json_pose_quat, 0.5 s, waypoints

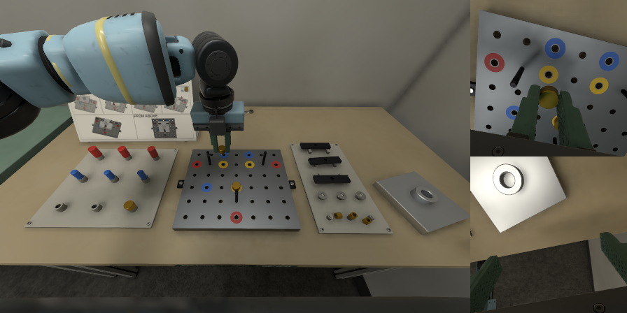R 321 -522 135, -1 1 -100, 0 -100 -1, 110. L 514 35 88, -1 0 -100, 0 -100 0, 20. Base. Head 0 48. Camera 215 0 384, 67 0 -74, 0 -100 0
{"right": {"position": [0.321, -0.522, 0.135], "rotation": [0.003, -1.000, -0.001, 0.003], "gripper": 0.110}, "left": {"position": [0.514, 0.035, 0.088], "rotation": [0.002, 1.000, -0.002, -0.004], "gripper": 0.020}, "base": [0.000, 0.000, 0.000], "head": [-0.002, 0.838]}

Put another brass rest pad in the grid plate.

{"left": {"position": [0.515, 0.034, 0.050], "rotation": [0.003, 1.000, -0.002, -0.003], "gripper": 0.011}, "head": [-0.005, 0.837]}
